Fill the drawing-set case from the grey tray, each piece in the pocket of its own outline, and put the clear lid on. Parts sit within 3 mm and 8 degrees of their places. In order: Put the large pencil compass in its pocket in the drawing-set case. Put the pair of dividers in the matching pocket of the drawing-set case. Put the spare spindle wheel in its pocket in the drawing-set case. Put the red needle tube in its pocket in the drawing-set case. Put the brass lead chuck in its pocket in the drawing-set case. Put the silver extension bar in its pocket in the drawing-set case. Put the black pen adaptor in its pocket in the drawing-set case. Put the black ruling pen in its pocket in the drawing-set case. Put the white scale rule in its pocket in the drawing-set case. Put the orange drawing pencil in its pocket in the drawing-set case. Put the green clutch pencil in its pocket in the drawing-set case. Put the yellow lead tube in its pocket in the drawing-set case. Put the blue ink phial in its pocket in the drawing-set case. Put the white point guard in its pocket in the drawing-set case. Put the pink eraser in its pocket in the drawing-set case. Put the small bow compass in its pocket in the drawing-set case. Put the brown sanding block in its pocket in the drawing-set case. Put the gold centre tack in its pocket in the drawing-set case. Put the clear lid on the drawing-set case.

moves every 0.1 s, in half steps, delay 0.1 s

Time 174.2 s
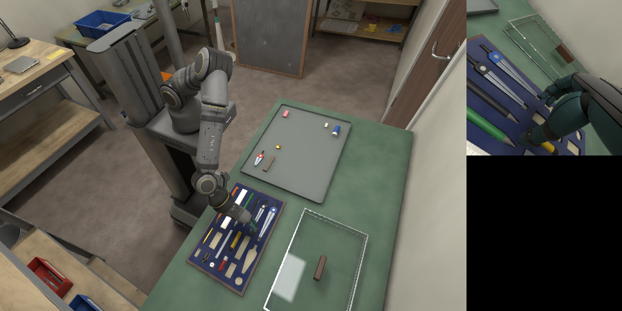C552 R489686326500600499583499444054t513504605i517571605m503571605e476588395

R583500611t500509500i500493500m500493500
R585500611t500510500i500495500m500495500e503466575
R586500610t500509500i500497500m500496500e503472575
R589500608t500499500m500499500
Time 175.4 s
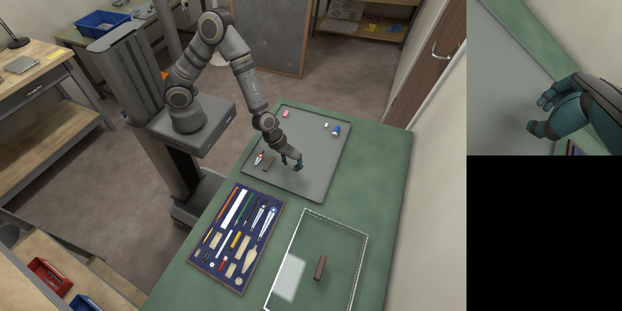C552 R535686381499600499584500446023t513522604i517556605m504558605e479578429

R603498592
R604498590
R605500591501498498500
R606500589t500499500
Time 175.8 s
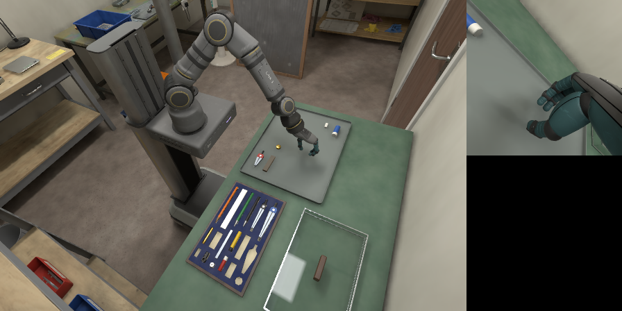C552 R552686397499600499584500446026t513520604i517559605m504559605e481581433

R609500588
R609498586
R608498583e543556494
R605498580e544564497
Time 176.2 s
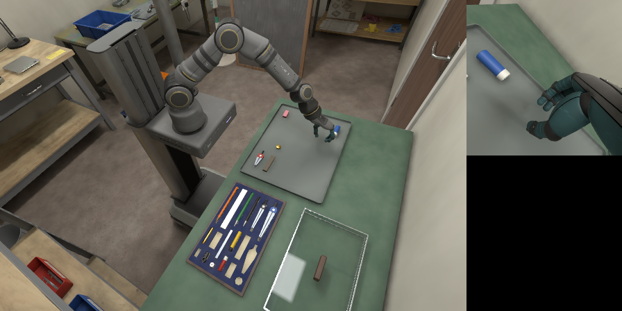C552 R571686412499600499584500446027t513520604i517559605m504559605e487587434

R598500571501498498500
R577514557
R554528539
R527528518
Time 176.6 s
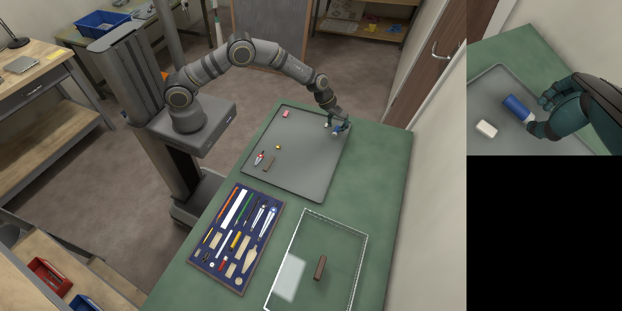C552 R587687424499600500585500447027t513519604i517559605m504559605e495599434

hold
hold
hold
R500498500500500500500
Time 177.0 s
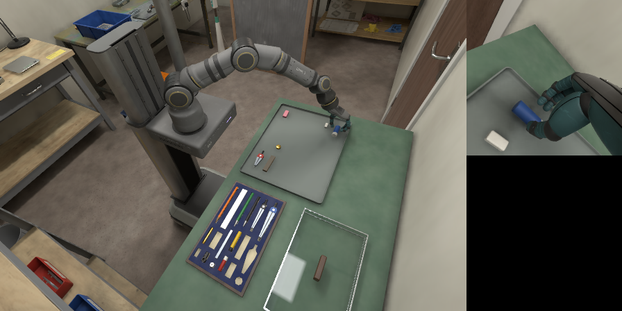C552 R589690426500600500585500447027t513519604i517559605m504559605e497605435

hold
R501500498
R499504496
R499512496
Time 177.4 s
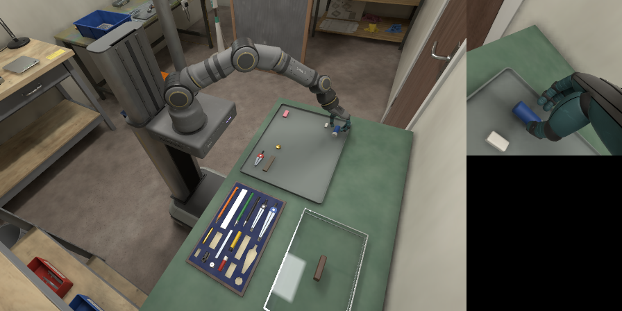C552 R589690426500600500585500447027t513519604i517559605m504559605e497605435

R499522496
R501524498
R501520498
R498512499
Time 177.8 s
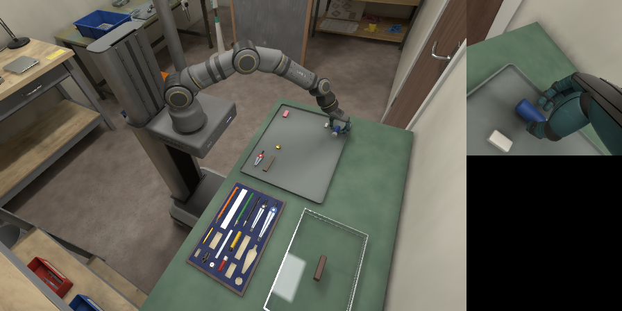C552 R590694425500600500585500447027t513519604i517559605m504559605e498607435

hold
hold
hold
R501498498t500504500i500496500m500496500
hold
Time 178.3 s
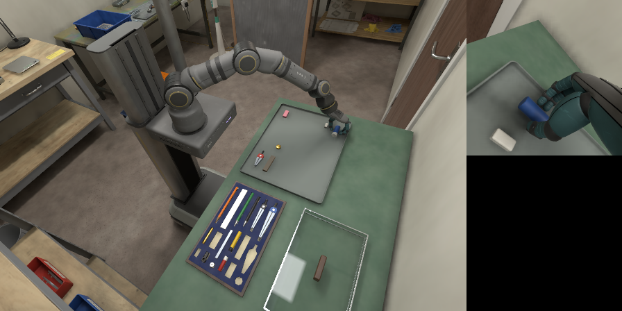C552 R589695426500600500585500447027t513520604i517559605m504559605e498608435

Ri500496500m500496500
Rt500503500i500496500m500496500
Rt500503500i500496500m500496500
Rt500503500i500496500m500496500
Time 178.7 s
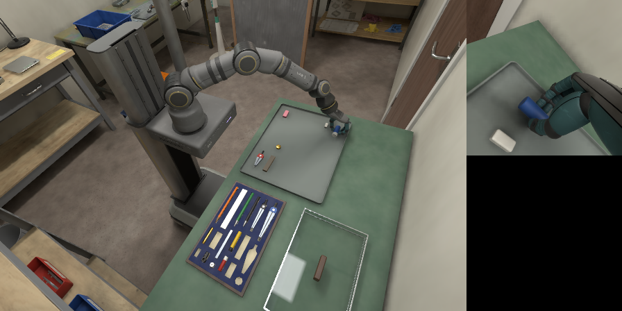C552 R590695426500600500585500447018t513523604i517554605m504554605e498608435

Rt500501500i501500500m500500499
Rt500505498i500498499m500499499
Rt501507498i500497499
Ri500496499m500498500
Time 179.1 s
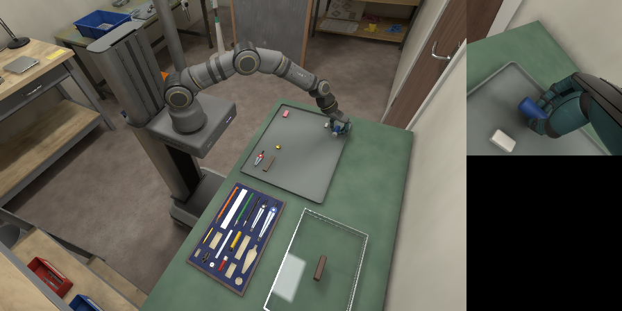C552 R590695426500600500585500447016t513524604i518553605m504553605e498608435

Rm500497500
Rm500497499
hold
Rt500506499
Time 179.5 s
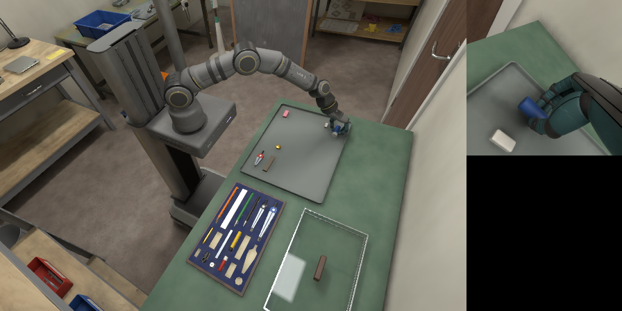C552 R590695426500600500585500447016t513524604i518553605m503553605e498608435

hold
hold
R497498497
hold
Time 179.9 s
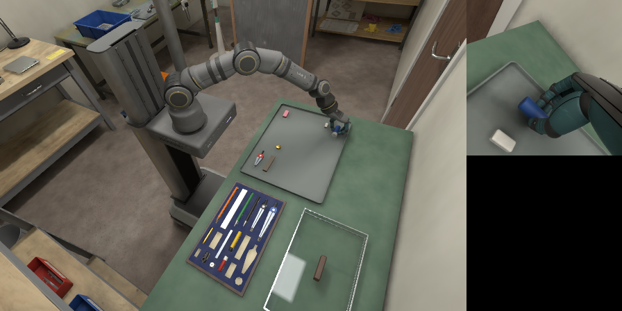C552 R590695426500600500585500447016t513524604i518553605m503553605e498608435

hold
hold
R499492497
R497482497
R489468490
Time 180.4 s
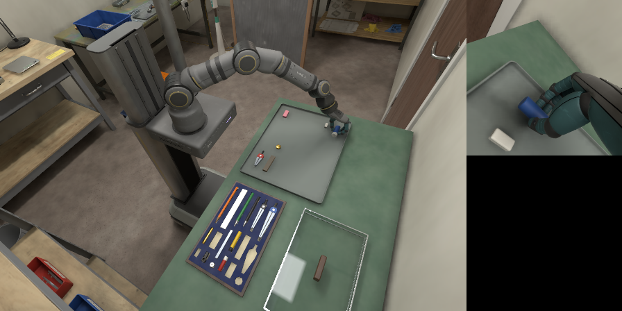C552 R589694425500600500585500447016t513524604i518553605m503553605e498607435

R476460479
R452452457
R429454436
R409466421
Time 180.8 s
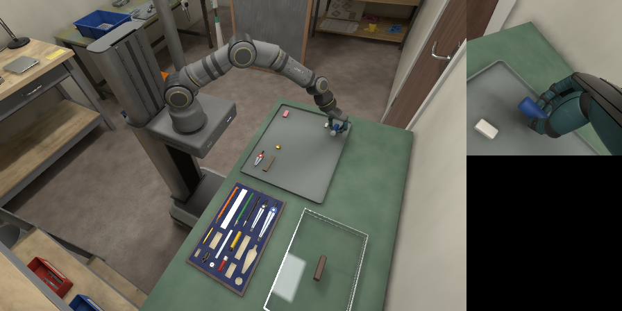C552 R585688421500600500585500447016t513524604i518553605m503553605e495600434

R400482413
R394494411
R395498409
R395500409
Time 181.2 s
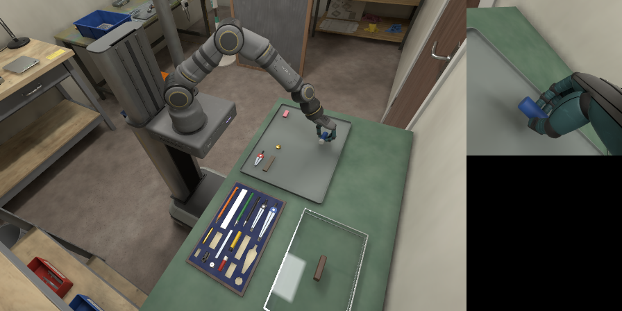C552 R570684409501600500585499447016t513524604i518553605m503553605e487587432

R395500409
R395500409
R395500409
R396500410
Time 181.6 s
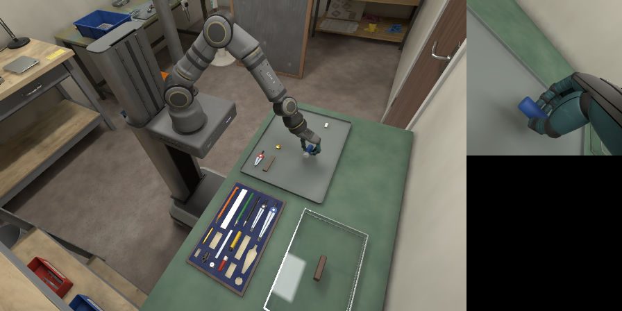C552 R552684393500600500585499447016t513524604i518553605m503553605e481580430

R396500410502498501500
R396500410e476482460
R395500409e477486458
R396500410
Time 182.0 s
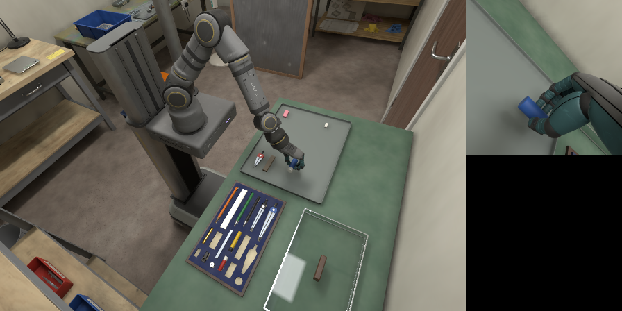C552 R533684376501600500585500448016t513524604i518553605m503553605e477576424

R396500410
R396500410
R396500410499500502500
R396500410
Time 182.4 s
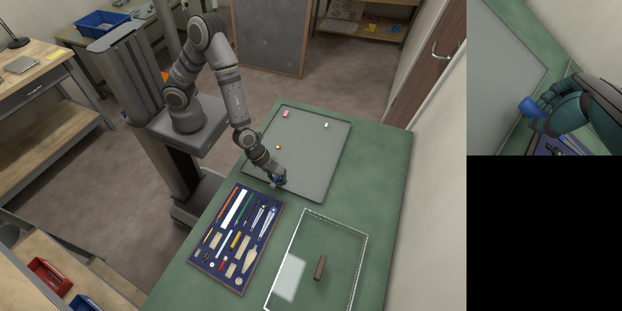C552 R515684361500600500585500448016t513524604i518553605m503553605e473575416

R396500410e495512449
R396500410
R396500410
R396500410500500500500
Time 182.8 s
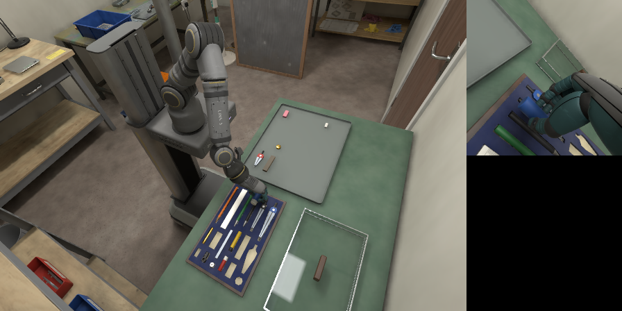C552 R497684346500600500585500448016t513524604i518553605m503553605e472577407

R396500410
R396500410
R396500410
R400510413
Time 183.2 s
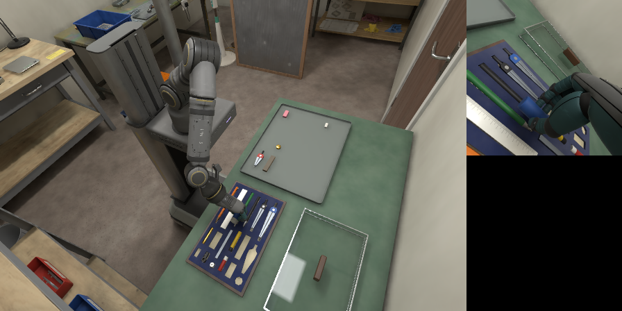C552 R479685330500600500586500448016t513524604i518553605m503553605e470582396

R408520420
R429532438e484556437
R451534459
R476526479
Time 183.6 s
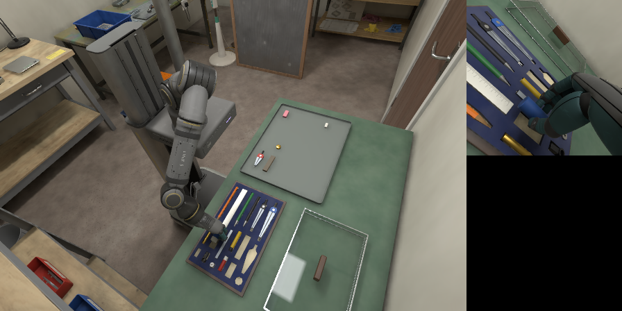C552 R464688317500600501586500448016t513524604i518553605m503553605e466590384

hold
R499502497
hold
R500500500500498500500
R500500500
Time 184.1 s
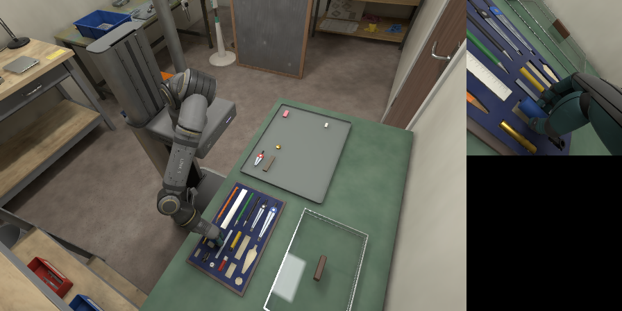C552 R462691316500600500586500448016t513524604i518553605m503553605e465594380

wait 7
R502500501
hold
hold
R502502501
R502506501497498501500
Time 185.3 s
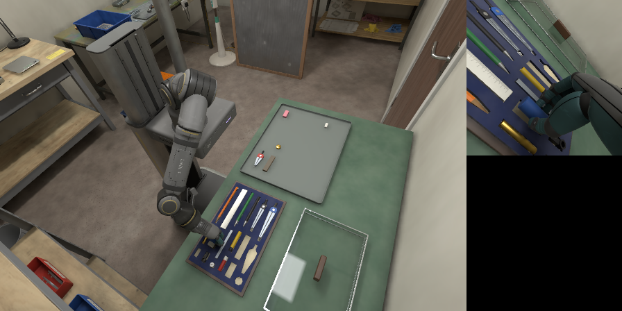C552 R462691316500600500586500449016t513524604i518553605m503553605e465594380

R502510501
R502510501
R502508501
R500508500t500505499i499497499m500499500
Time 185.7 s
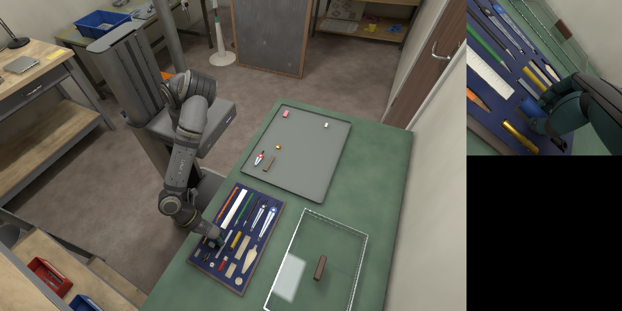C552 R463692316499600499586500450016t513524604i518553605m503553605e465595380

Rt500502500i500499500
Rt500499500i500501500m500501500
Rt500499500i500501500
Rt500498500i500502500m500502500
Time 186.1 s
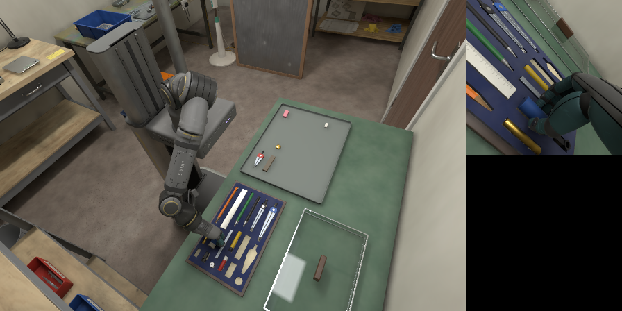C552 R463693316499600499586500450017t513524605i518553605m503554605e465595379

Rt500498500i500503500m500503500
Rt500497500i500503500m500503500
Rt500498500i500503500m500503500
hold
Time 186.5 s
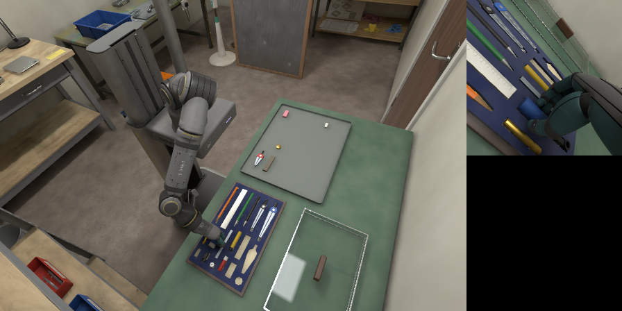C552 R463693316499600499586500450023t513521605i518556605m503556605e465595379

hold
Ri500501500m500501500
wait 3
R500490500
R502480501503500499500
R510466508
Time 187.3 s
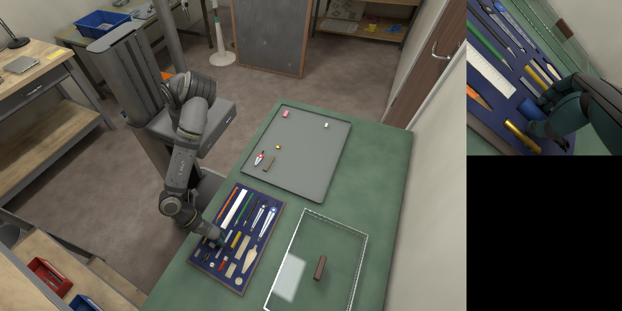C552 R463693316499600499586500450026t512520605i518559605m503559605e465595379

R522460521t500503500i500497500m500497500
R545464546i500498500m500499500
R569474567t501507498i500496499m500498499
R586488586t500501500i500499500m500499500
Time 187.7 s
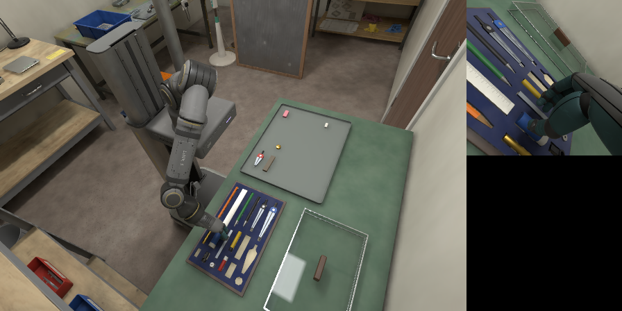C552 R467687320500600500586500450022t513523604i518557605m503557605e466590384

R594496593500500500500t500504499i500497499m500498499
R596500598t500504499i500497499
R596500598t500499500i500501500m500500501
R596498598t500501500i500499500m500499500e510466572
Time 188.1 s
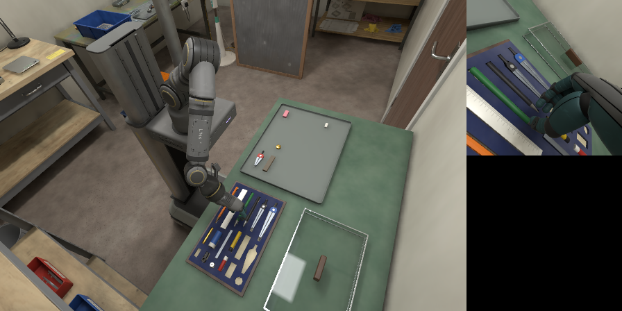C552 R483686336500600499586500449015t513527603i518553604m503555604e469581396

R596500598t500502500i500498500
R598500599t500498501i500502501
R596500598i500502501m500500501
R596500598
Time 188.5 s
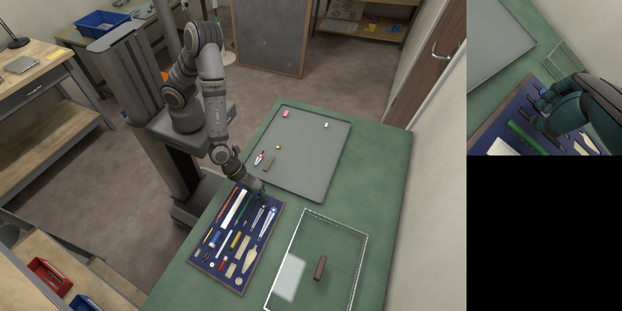C552 R500686353500600500586500449016t513526604i518554605m503555605e471576408

R597500596t500498500
R597500596e513498558
R599498597500498500500e516502561
R596498598e520506562
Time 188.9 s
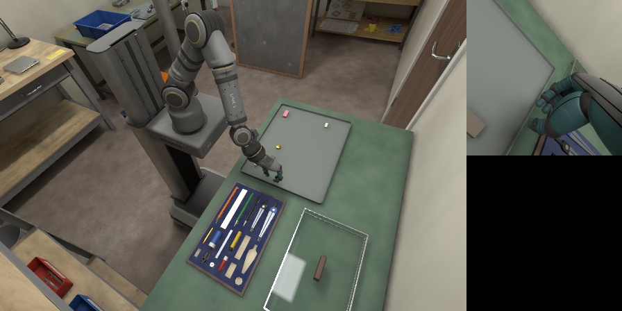C552 R516686370500600500586500450019t513524604i518555605m503555606e472574418

R596500598
R597500596
R597500596
R597500596
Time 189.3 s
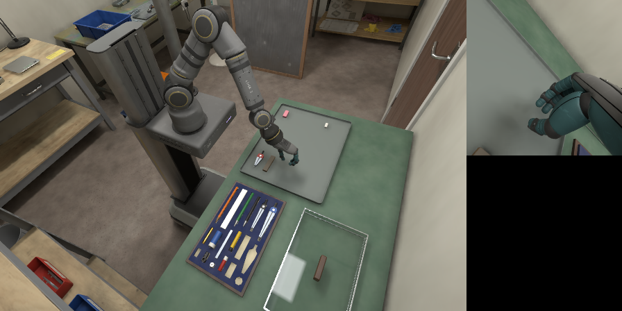C552 R533686386499600500587500450019t513524604i518555605m503555606e475575428

R596498598
R596500598
R596500598
R597500596
